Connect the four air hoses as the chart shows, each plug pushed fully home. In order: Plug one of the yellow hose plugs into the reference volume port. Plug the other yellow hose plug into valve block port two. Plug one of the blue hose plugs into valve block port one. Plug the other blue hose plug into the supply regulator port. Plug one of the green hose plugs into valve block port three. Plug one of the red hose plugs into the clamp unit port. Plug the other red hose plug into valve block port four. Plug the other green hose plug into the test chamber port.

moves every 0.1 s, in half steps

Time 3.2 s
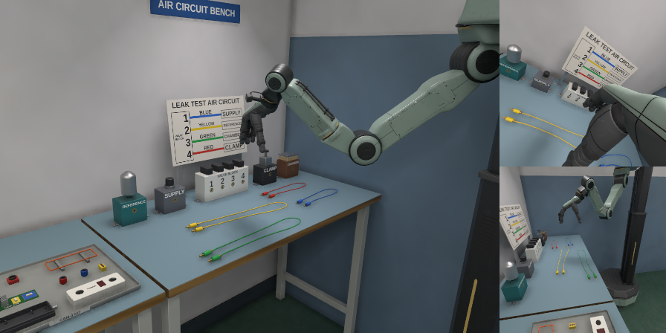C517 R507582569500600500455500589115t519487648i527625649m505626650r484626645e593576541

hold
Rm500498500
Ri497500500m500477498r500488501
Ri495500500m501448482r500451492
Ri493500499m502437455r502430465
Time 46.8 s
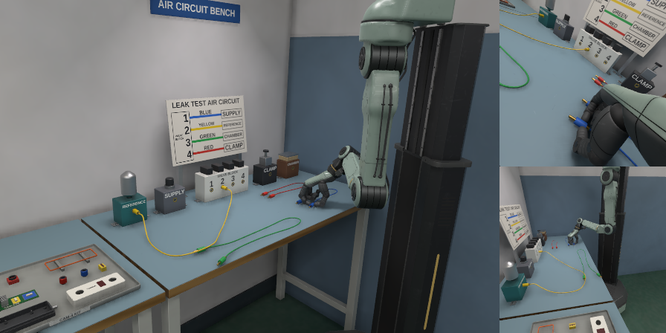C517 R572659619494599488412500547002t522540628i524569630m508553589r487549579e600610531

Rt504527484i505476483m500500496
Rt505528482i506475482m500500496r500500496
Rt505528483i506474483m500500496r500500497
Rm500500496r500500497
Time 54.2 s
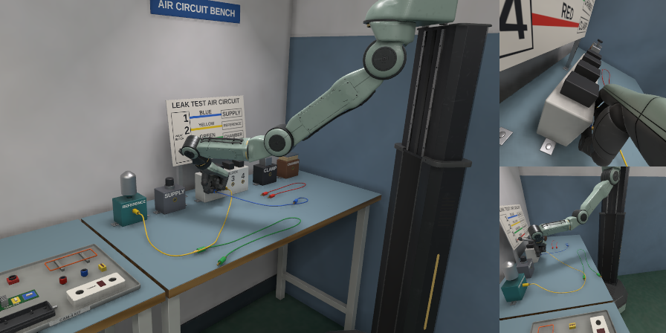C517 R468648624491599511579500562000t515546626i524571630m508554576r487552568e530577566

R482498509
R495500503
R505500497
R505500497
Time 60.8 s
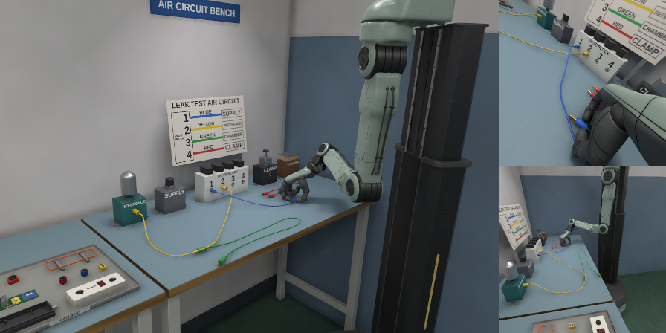C517 R553659630495599488409500540008t522535628i524573630m508552590r487548580e600610545

Ri500496500
Ri500496501
Ri500496501
Ri500495500
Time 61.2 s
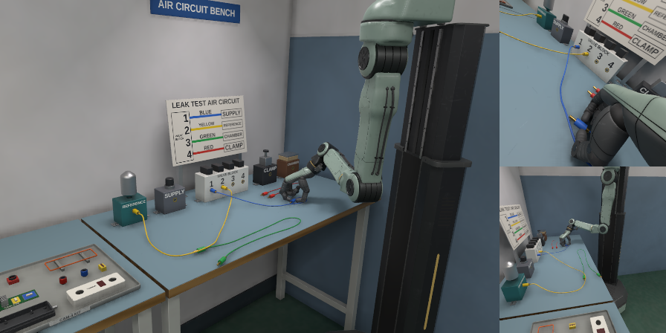C517 R553658630495599488409500540007t522534628i524569631m508552590r487548580e600610545

Ri501495500
Ri501495500
Rt501505499i501496498
Rt502517493i503486490m500500497r500501497
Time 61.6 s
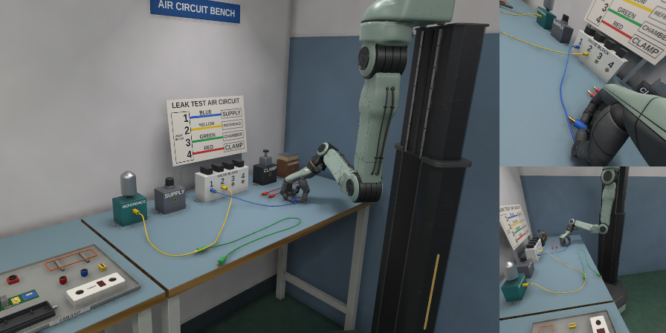C517 R553659630495599488409500540004t522536628i525565630m508552589r487548580e600610545

Rt503527486i505477482m500499496r500500496
Rt504528484i506475481m500500496
Rt504528484i506473481m500500496r500500497
Rt505528484m500500496r500500497
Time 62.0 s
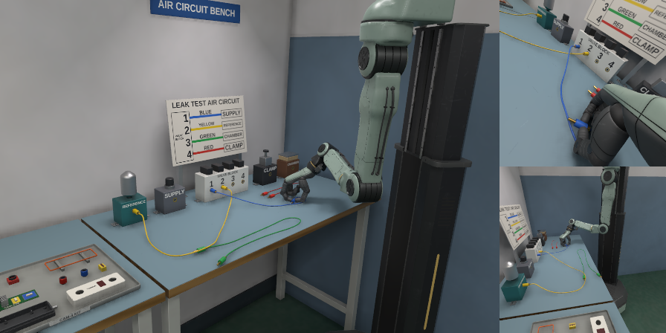C517 R553659630495599488409500540000t521539627i525565630m508552584r487548575e600610545

Ri506473480m500500496r500500497
Rm500500496r500501497
Rm500500496r500501497
R500500500
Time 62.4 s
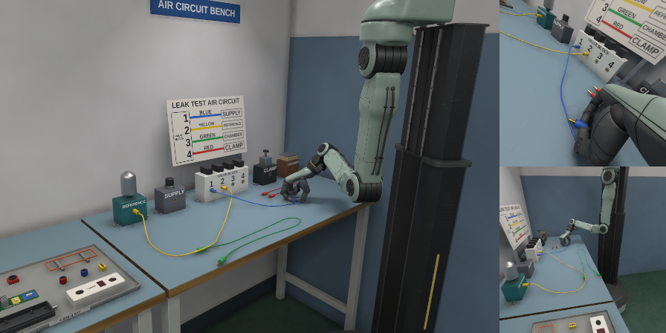C517 R553659630495599488409500540000t521540627i525565630m508552579r487549571e600610545

R500492500i506472478m500501497r500501497
R497480499
R484460494499506498500
R469446482496514498500m500501499r500502499
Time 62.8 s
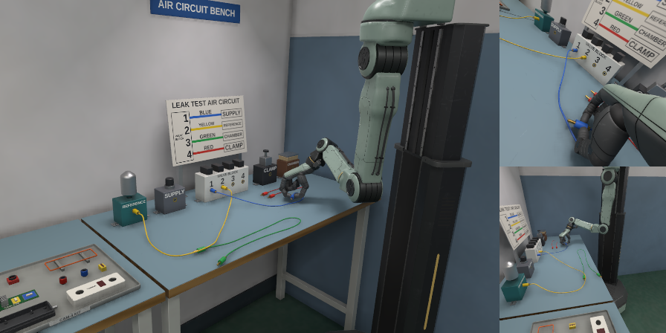C517 R551652629495599487410501543000t520540627i525565630m508553576r487550568e600610545

R449450471494524494500
R435462464493536493500
R430472460492540491500
R427478460491540494500
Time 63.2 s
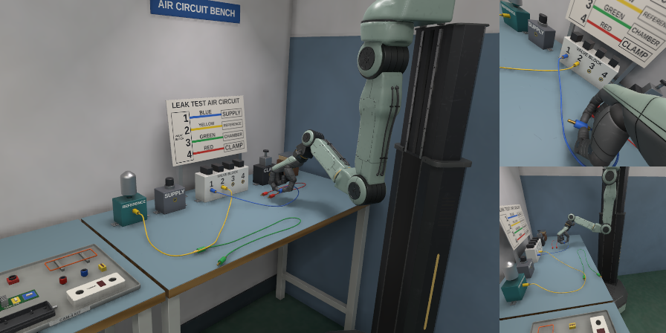C517 R537644621497598483425510565000t520540627i525565630m508554576r487552568e600610541

R424482459491540494500
R423488457489540495500
R421490457489542495500
R418490456488542496500
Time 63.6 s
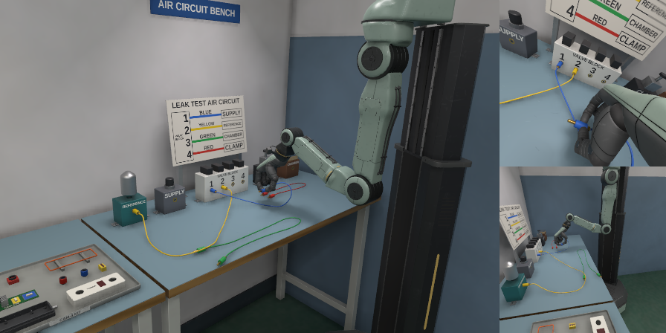C517 R519641611496597476450518584000t520540627i525565630m508554576r487552568e598610542

R414492454489542498500
R411494454487544499500t507528483
R406496450484548498500
R403498449484550498500
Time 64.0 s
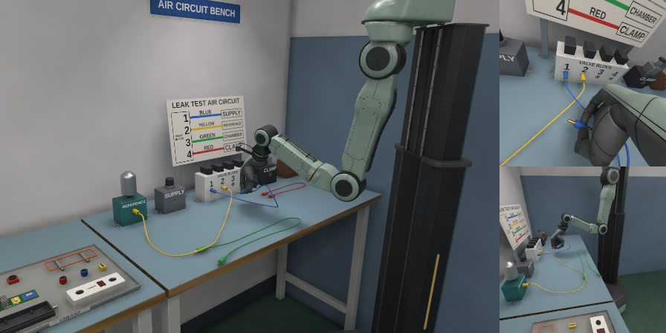C517 R499640600488595470482528594000t520540628i525565630m508554576r487552568e587609548

R399500447484550501500
R397500446485552503500
R396502449486552504500
R396506452486554507500
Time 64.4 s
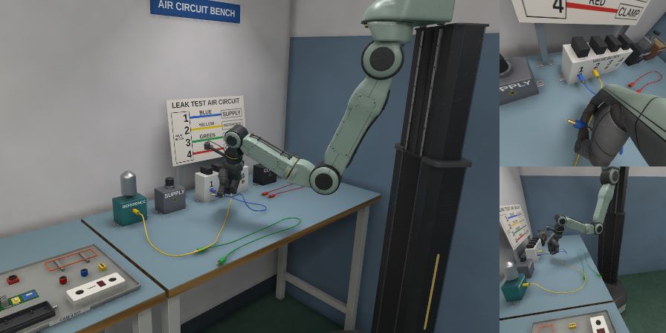C517 R475641588473591468519538591000t520540628i525565630m508554576r487552568e569605551

R396510452484556508500
R400512459484556508500
R411516471487552509500
R426518482491542508500t508528483
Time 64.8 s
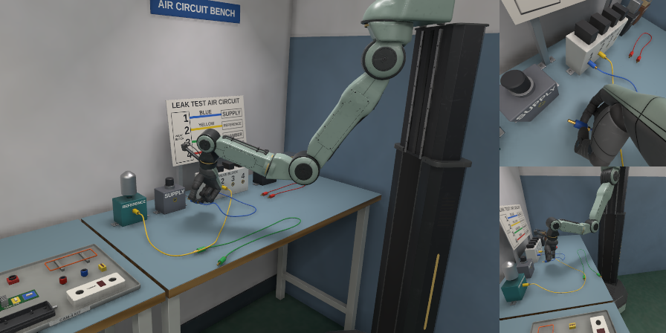C517 R453644580456585473550549572000t520540628i525565630m508554576r487552568e551597552

R450516497494524506500
R473512506498508504500
hold
R499500503
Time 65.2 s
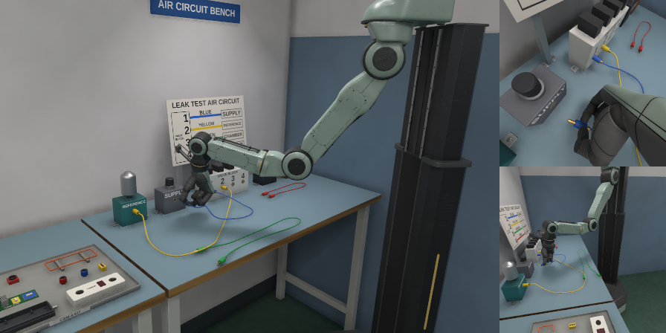C517 R447646581452584475554551567000t521540628i525565630m508554576r487552568e545593553

hold
hold
hold
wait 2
R489504509494514494500
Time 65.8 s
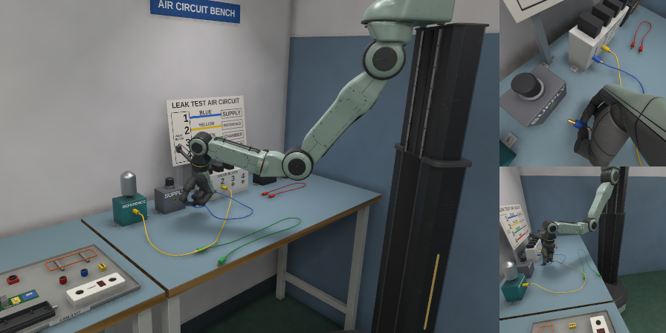C517 R448646581452584475553551568000t521540628i525565630m508554576r487552568e545593553

R476506518488526486500
R470506523487528485500
R472506523488526486500
R480502521493516490500
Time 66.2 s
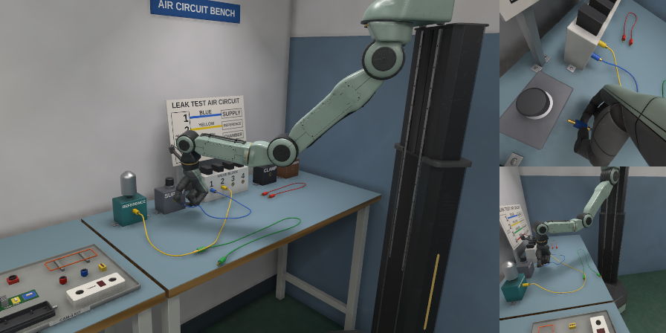C517 R442648585456587476571550550000t521540628i525565630m508554576r487552568e531581558

R487496516498506497500
R491498511
R493500507
R491498508
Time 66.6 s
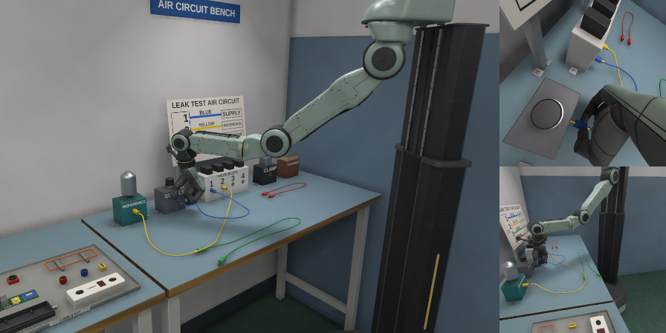C517 R440648588457587476573549548000t521540628i525565630m508554576r487552568e527576560

R491500508t509528483
R494500506
hold
hold
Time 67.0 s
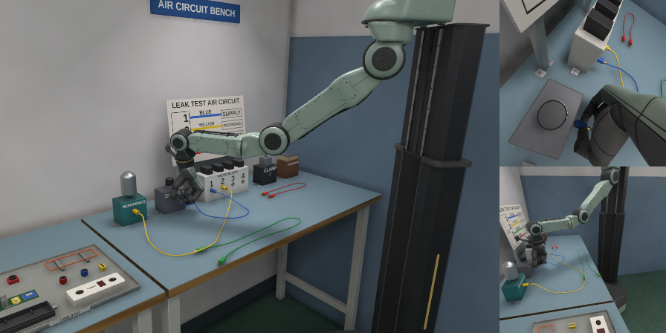C517 R439648589457587476573549548000t521540628i525565630m508554576r487552568e526575561

hold
R491498508
R486496512
R483494514
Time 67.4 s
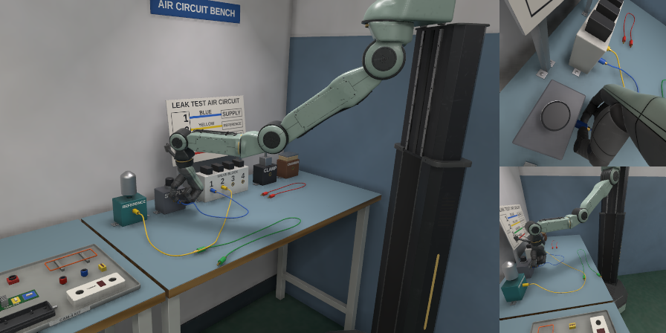C517 R438648590457587476573549548001t521540628i525565630m508554576r487552568e524573562

R480494513
R477490516
R475490519t506527483
R473490518
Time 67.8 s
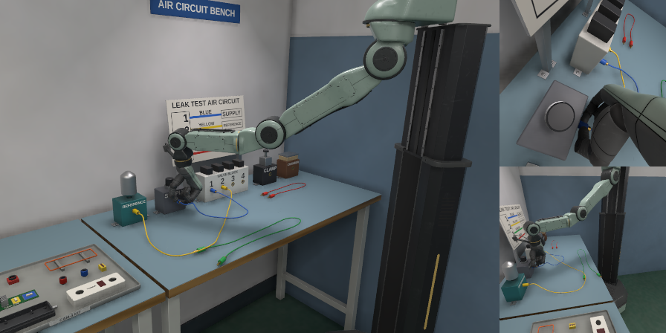C517 R437648591457587477573549548000t520541627i525566631m508554576r487552568e522570563

hold
hold
hold
R478488514
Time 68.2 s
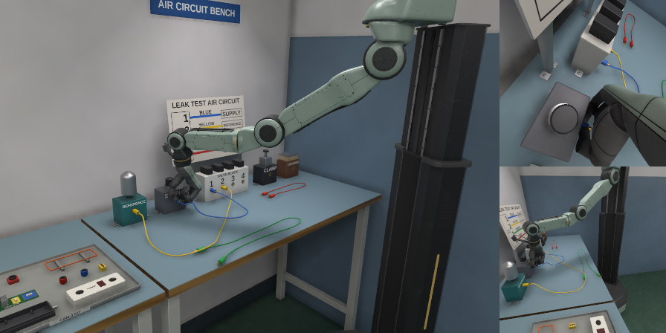C517 R436648591457587477573549547000t518541627i525566631m508554576r487552568e521569563

R475488517
R480492516
R486494512
R494496506
